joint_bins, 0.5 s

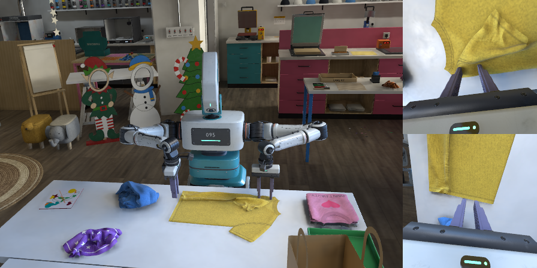R joints 105 29 -94 89 109 -97 -29, 456 -126 859, -12 0 -99, 99 0 -12, 22. L joints 122 74 -121 138 95 -84 60, 304 283 776, 1 0 -100, -1 -100 0, 45. Torso joints 195. Base. Camera 1930 280 1725, -92 -17 -35, -17 99 -4

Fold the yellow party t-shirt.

129 130 128 131 112 137 127 45 128 128 128 128 128 128 128 90 128 128 128 128
